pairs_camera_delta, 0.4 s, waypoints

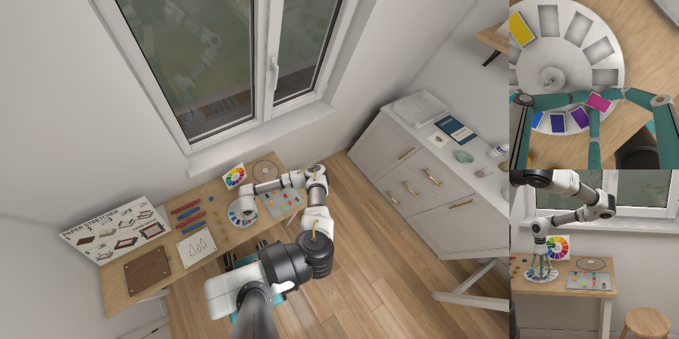R -39 313 1214, 0 47 88, 61 70 -37, 19, tips 0 -14 198, 14 9 199, -15 9 199. Base. Camera 1995, 0 -46 -89

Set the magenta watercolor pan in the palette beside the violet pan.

position x=+0 y=+0 z=+0 grip=-1 thumb thumb_x=+0 thumb_y=+0 thumb_z=+0 index index_x=+1 index_y=+1 index_z=+1 middle middle_x=-1 middle_y=+1 middle_z=+1 | base forward=+0 left=+0 turn_left=+0.0
